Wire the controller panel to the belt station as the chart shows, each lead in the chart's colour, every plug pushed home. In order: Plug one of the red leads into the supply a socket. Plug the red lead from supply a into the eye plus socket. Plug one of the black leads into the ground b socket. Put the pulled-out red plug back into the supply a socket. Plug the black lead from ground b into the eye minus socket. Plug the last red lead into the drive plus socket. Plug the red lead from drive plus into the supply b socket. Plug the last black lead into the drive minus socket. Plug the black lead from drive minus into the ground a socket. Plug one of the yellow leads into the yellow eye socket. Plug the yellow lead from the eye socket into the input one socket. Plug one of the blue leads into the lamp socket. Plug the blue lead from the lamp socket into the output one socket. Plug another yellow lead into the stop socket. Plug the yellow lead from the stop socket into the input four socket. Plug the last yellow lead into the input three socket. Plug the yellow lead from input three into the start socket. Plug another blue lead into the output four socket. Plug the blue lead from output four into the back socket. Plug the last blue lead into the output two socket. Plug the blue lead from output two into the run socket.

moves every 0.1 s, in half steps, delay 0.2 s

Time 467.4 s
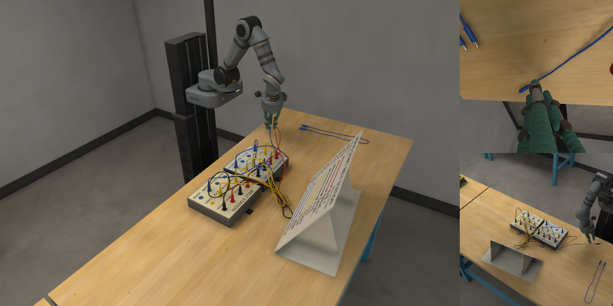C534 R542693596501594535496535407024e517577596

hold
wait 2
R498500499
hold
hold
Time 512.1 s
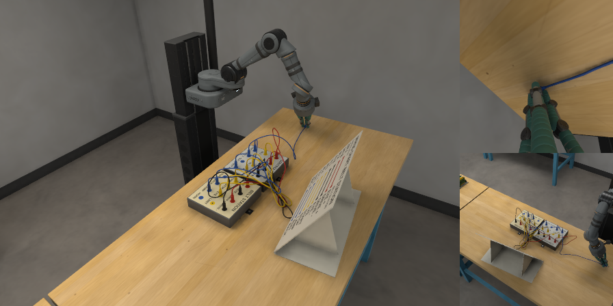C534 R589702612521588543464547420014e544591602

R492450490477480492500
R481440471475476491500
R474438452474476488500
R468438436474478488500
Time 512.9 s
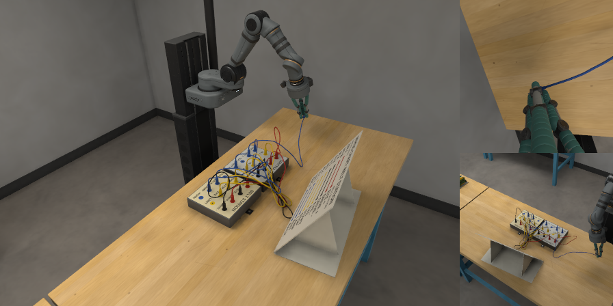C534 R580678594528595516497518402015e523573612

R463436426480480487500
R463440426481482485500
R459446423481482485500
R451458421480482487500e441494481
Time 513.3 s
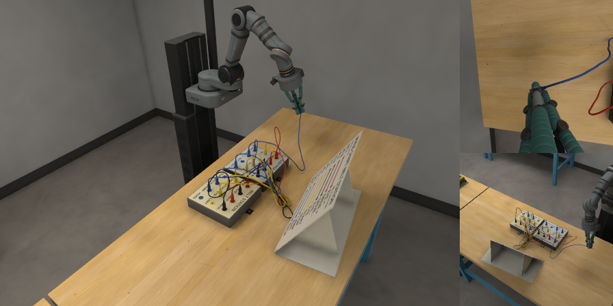C534 R571664578536593506513501401014e509568613

R445472419482484488500
R441484414482484488500
R437490414482484491500
R437492414481484492500
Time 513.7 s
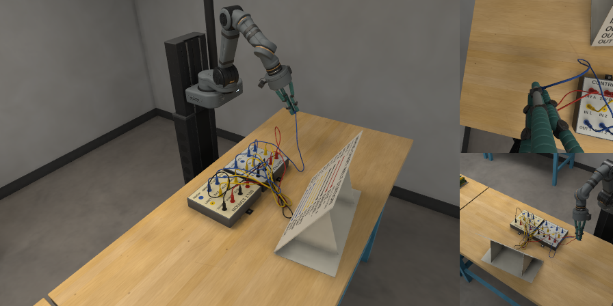C534 R559657560545589498525485404014e497567608

R435492412479484491500
R434492414479484491500
R434492414480484490500
R434496419480484490500
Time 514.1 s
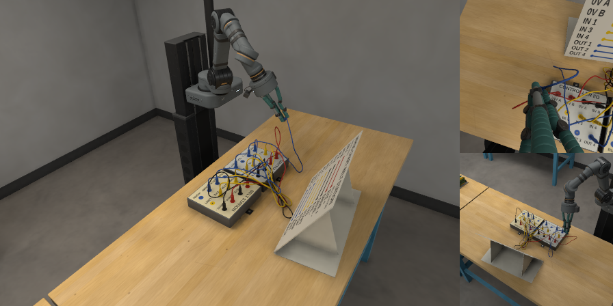C534 R545655541551586491535470411014e488569598

R429500423479484491500
R419502430477482492500
R411506439476482494500
R408510443476484494500
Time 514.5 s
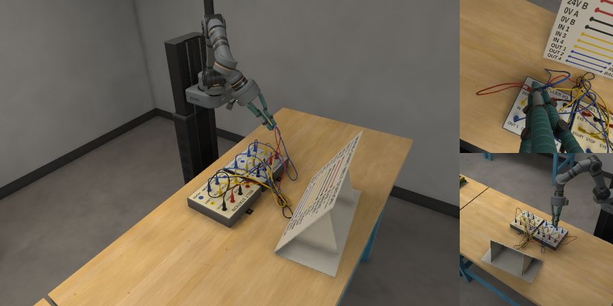C534 R529655524558580486544454423014e477572588

R409512445477482492500
R409514445475480491500
R407516449475480491500
R405524459473480490500
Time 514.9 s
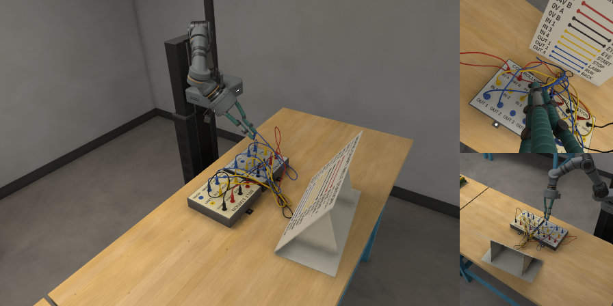C534 R509657512565573481551439439014e463577579

R405534469472480489500
R409544479473480487500
R418552487474480488500
R442562491475478486500
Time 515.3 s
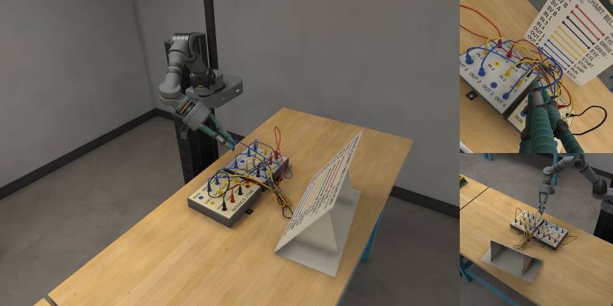C534 R488664505574563478553424462014e446587570

R467568493475478486500
R492568490479482489500
R509558487485488490500
R517540489492494495500
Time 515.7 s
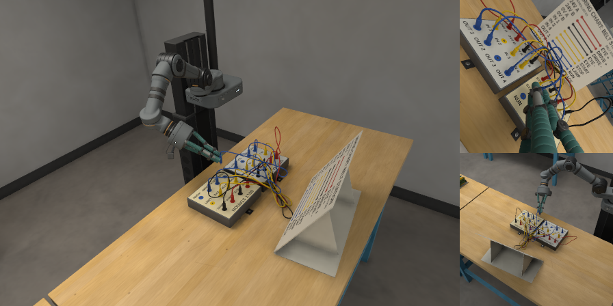C534 R480679503584551481549414485014e434604560

R514522490
R509508494499500502500
hold
hold
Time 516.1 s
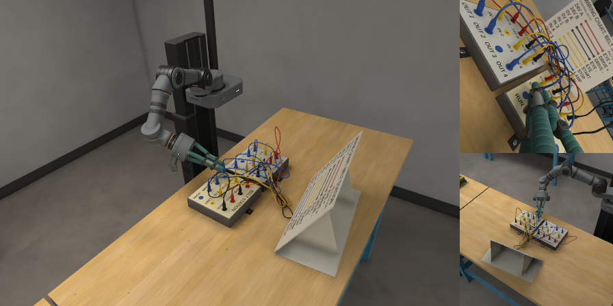C534 R482684501586548482547413490014e434610557

hold
R500504500498500503500
R500510500497500505500
R500510500
R499508497
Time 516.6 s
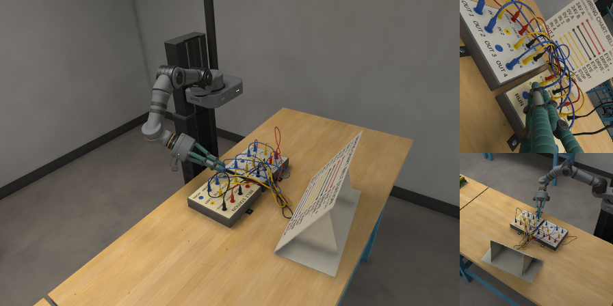C534 R483685501585550481549413491014e434610557

R499508497
R500508500
R501510503
R499510502
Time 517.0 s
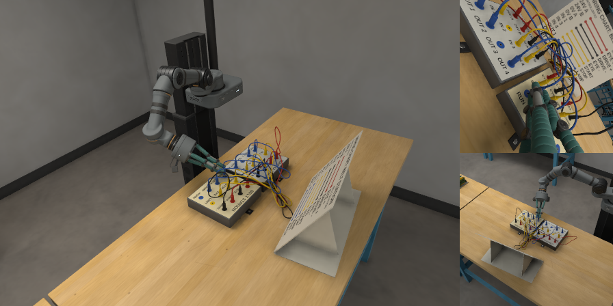C534 R482687501584550481550414491014e434611556

R500508500
hold
R500504500499500502500
hold
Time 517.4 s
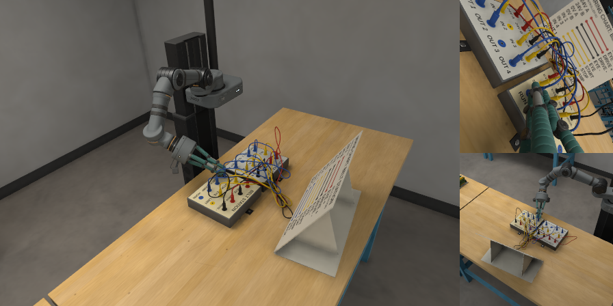C534 R482688501585550481549413491014e434612556

hold
R500504500505500515500
R500504500507502526500
R500502500506502530500
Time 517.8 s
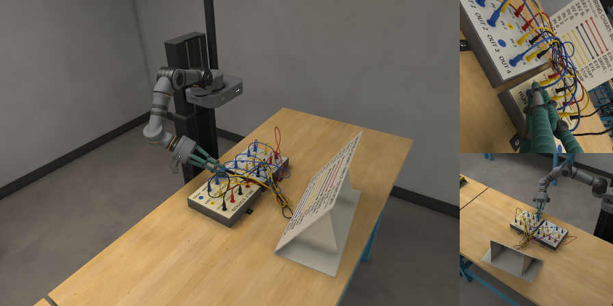C534 R482688501584551480550414491014e435610557

R497502501506500530500
R497502501508500529500
R498502499506500530500
R498504499506500530500
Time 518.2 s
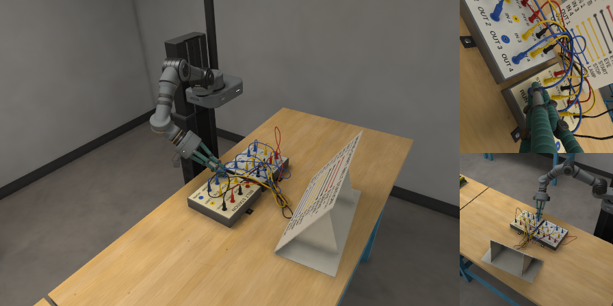C534 R483688501570569483568428487014e444601559

R498506499506502528500
R498512499501502513500
R498520499499500497500
R497524498
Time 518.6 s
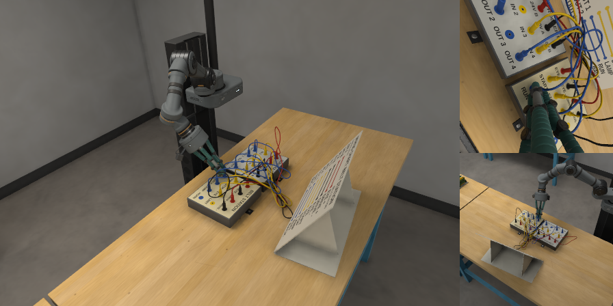C534 R483688501555582486581443484014e451596561

R497524498
R501516498
R501516498501500506500
R501508498
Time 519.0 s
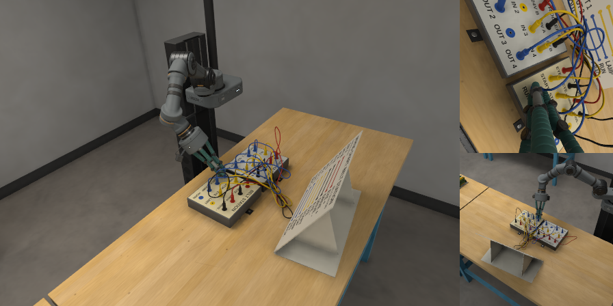C534 R482689501558580485579440485014e449598560

R501502498
R498498499
R498498499
hold
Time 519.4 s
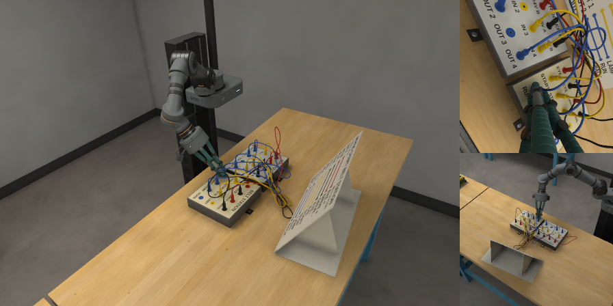C534 R483689501556582486580442484014e450597560

hold
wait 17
R498498499500502500510
hold
R500498500
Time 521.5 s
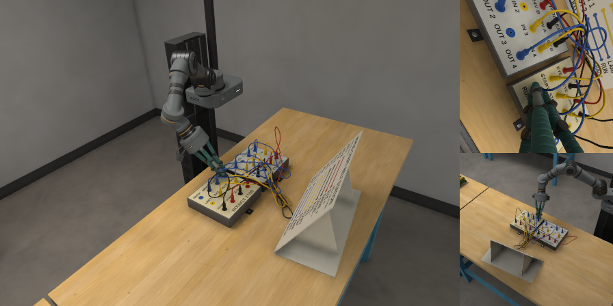C534 R483689501556582486580442484014e450597560

hold
hold
R499496502
R496488502
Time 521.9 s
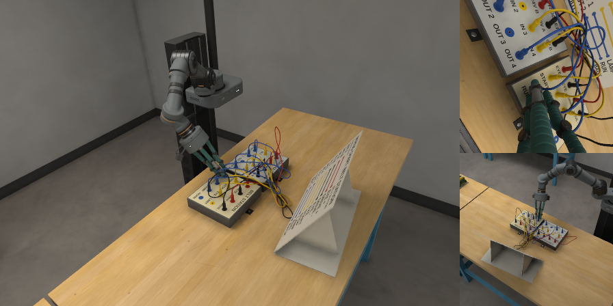C534 R482689501556582485580442483024e450597560

R491478503
R488466504
R481456504
R477450506
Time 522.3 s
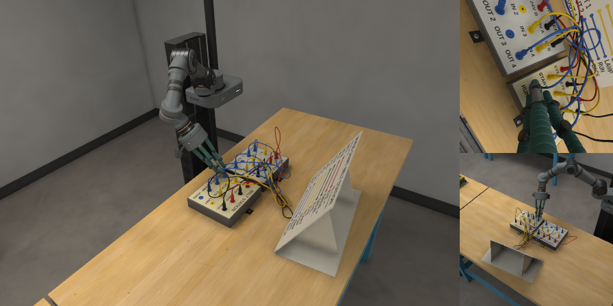C534 R481685501556582485580442483024e450595561

R471446508
R465442506
R467452507
R475466505
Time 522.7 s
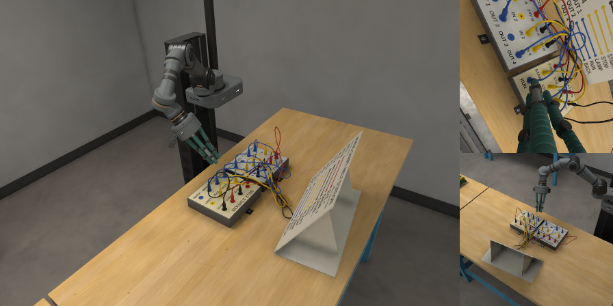C534 R475674503556582485580442483024e447591566

R489482502
R497494501
hold
hold
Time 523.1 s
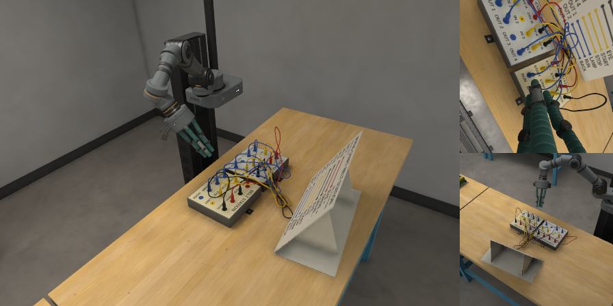C534 R471667503556582485580442483024e444588568

R493490507499500502540
R485476516499500504540
R471462529502500508540
R463450538504500512540
R459446540504500512540
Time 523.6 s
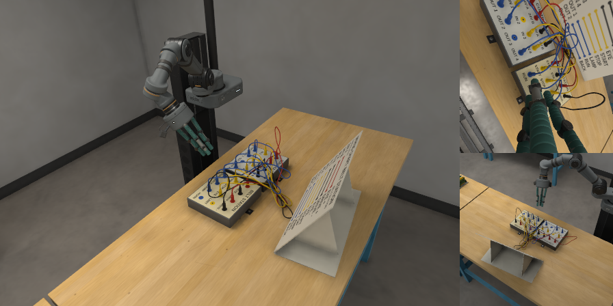C534 R469664506554583485581444484035e444585572

R462448540504500512540
R469458533503500509540
R479472522503498507540
R491488511501498503540
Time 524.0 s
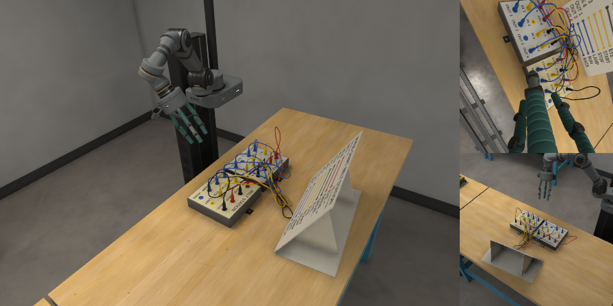C534 R460652515546588487586452482070e444578580

R498498503502500501540
R500500500503500499536
hold
hold
